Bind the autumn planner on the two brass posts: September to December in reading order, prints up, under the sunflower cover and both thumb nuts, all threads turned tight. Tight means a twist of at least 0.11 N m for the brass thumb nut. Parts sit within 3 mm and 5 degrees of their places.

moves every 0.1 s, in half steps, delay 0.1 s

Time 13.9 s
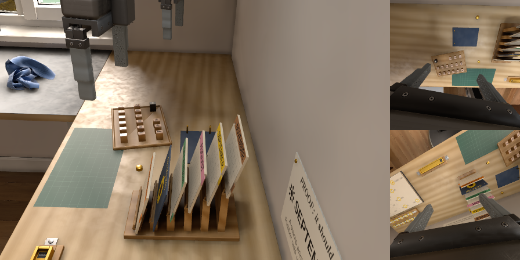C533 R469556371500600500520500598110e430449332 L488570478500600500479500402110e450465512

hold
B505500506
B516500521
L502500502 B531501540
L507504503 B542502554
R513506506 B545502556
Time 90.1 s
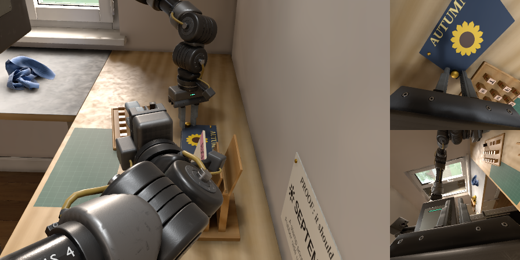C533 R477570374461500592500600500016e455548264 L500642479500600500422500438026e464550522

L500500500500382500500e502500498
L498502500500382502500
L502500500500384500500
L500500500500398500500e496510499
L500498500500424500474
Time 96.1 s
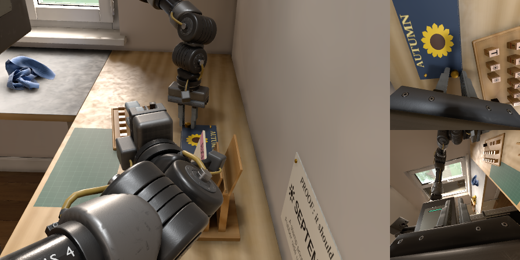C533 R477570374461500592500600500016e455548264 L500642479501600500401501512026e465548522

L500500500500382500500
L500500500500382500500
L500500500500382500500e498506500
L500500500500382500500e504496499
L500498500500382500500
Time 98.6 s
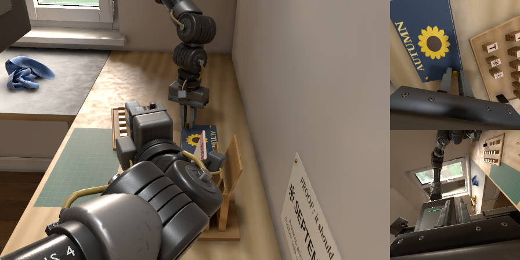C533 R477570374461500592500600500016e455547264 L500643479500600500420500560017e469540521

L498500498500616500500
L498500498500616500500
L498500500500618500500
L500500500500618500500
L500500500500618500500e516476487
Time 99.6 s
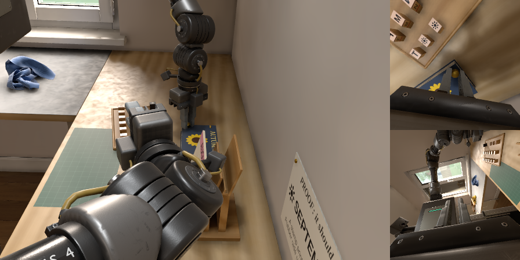C533 R477570374461500592500600500016e455548264 L500643479500600500587500550017e475531517

Re502492500 L500500502500618500500e500500500
L500500500500616500500
L500500500500600500500
L500500500500578500500
L500500500500548500500
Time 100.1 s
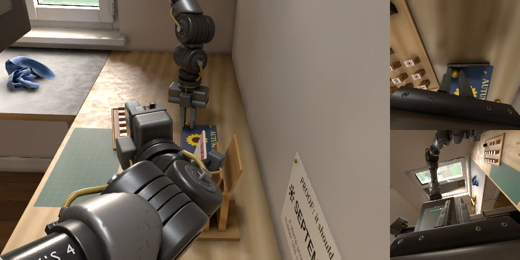C533 R477570374461500592500600500016e455547264 L500643479500600500593500462017e476530516

hold
hold
hold
L500500500500474500510
L500500500500444500509
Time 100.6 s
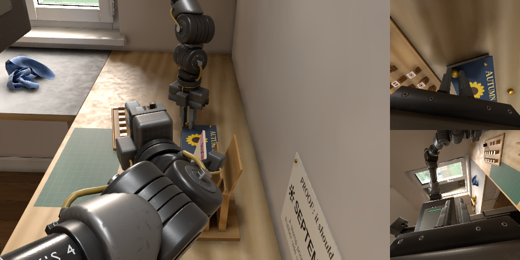C533 R477570374461500592500600500016e455547264 L500643479500600500586500450017e476530516

L500498500500412500500
L500498500500396500500
L498500500500386500500
L500500500500384500500
L498500500500380500500
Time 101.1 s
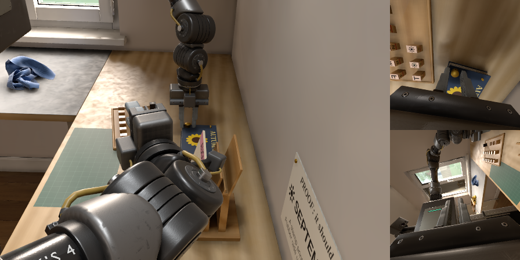C533 R477570374461500592500600500016e455547264 L500643479500600500597500525026e473534518

L500500500500382500500e493514505
L500500500502382500500
L500500500500384500500
L500500500500382500500
L500500502500382500500
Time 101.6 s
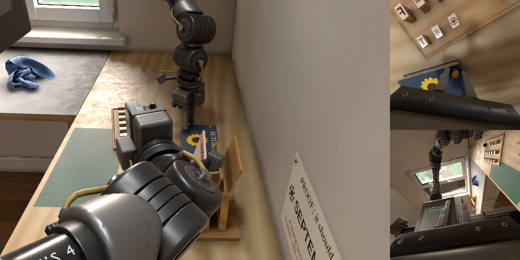C533 R477570374461500592500600500016e455547264 L500642479500600500532500595026e470539520

L500500500500382500500
L500500500500382500500
L500500500500382500500
L500500500500382500500e494514501
L500500498500382500500
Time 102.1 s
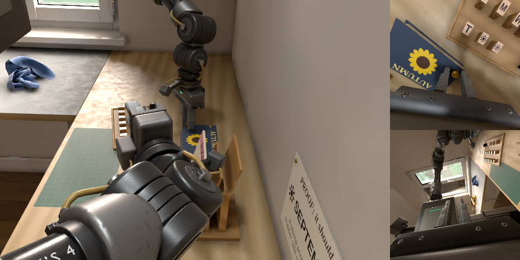C533 R477570374461500592500600500016e455547264 L500642479500600500438500578026e467544521

L498500498500384500500
L498500500500382502500
L500500500500384500500
L500500500500382500500
L498500500500382500500e494512499
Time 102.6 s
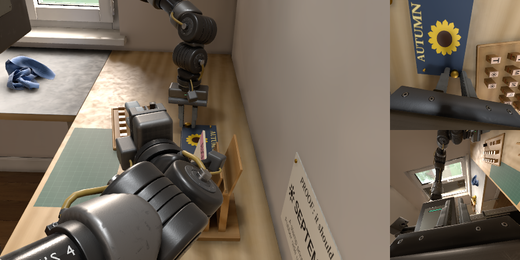C533 R477570374461500592500600500016e455547264 L500642479500600500400500492026e465548522

L500498502500382500500
L500500500500382500500
L500500500500382502500e496514499
L500500500500382502500e504500497
L500498500500382500500
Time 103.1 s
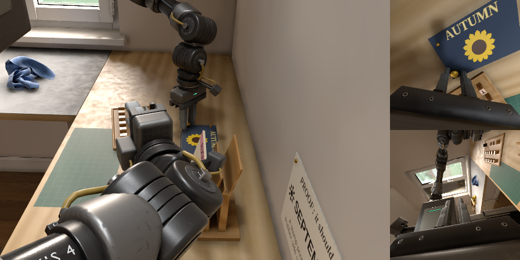C533 R477571374461500592500600500016e455547264 L500642479500600500452500412026e464550522

L500500500500386500500
L498500500500400500500
L500500500500426500474
L500500498500480500500
L500500500500534500500e506490499
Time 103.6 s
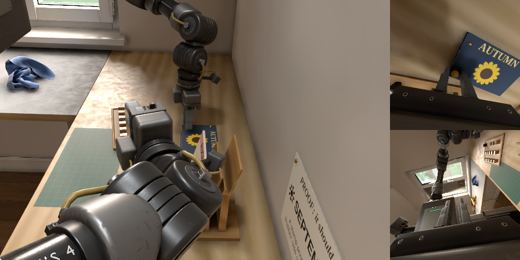C533 R477570374461500592500600500016e455547264 L500642479500600500529500404026e463553522

L500500500500582500500
L500500500500604500500
L500500500500616500500
L500500500500618500500
L500500498500618500500e512480498
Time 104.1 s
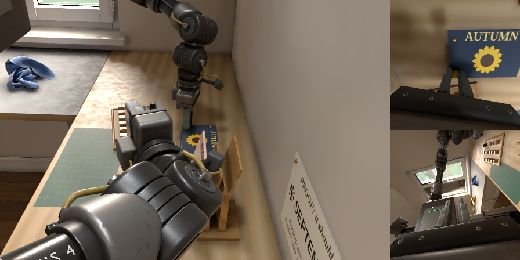C533 R477570374461500592500600500016e455547264 L500642479500600500458500409017e464549522

L500500498500618500500
L500500498500618500500
L500500498500618500500
L500500498500618500500
L500500498500618500500e512476498
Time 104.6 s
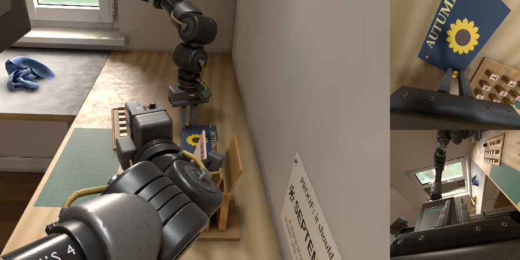C533 R477570374461500592500600500016e455547264 L500643479500600500401500485017e467545521

L500500498500618500500
L500500498500618500500
L500500498498618500500
L498500498498616500500
L498500500500618500500
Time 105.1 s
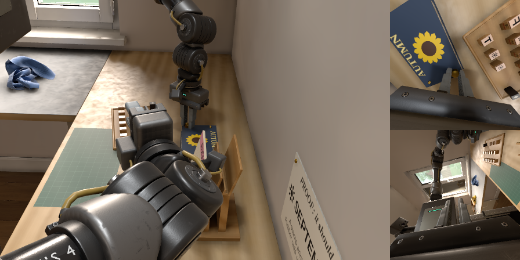C533 R477570374461500592500600500016e455547264 L500643479500600500433500574017e469540520

L498500500500618500500
L500500500500618500500e515474492
L500500500500618500500
L500500500500616500500
L500500500500618500500
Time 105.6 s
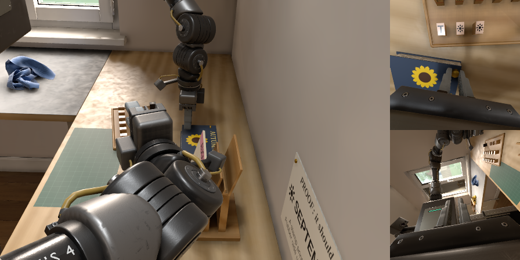C533 R477570374461500592500600500016e455547264 L500643479500600500525500597017e472535519

L500500502500618500500
L500500502500618500500
L500500502500616500500
L500500502500618500500e505492495
L500500502500618500500
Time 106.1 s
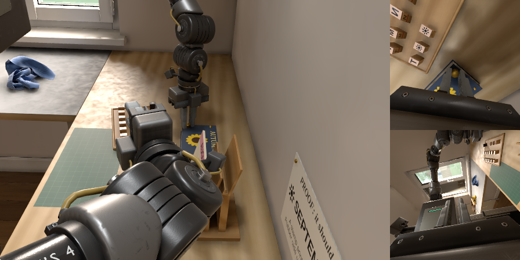C533 R477570374461500592500600500016e455547264 L500643479500600500595500533017e474532517

L500500502500616500500
L500500502500602500500
L500498500500578500500
L500498500500546500500
L500498500500520500500
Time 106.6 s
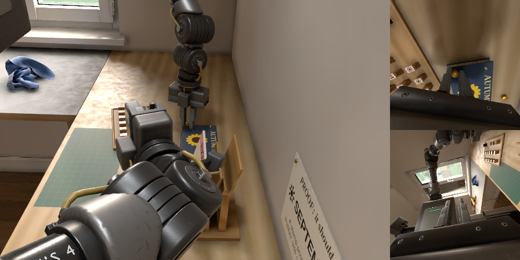C533 R477570374461500592500600500016e455547264 L500643479500600500588500453017e476529515

hold
hold
hold
hold
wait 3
L500498500500472500510
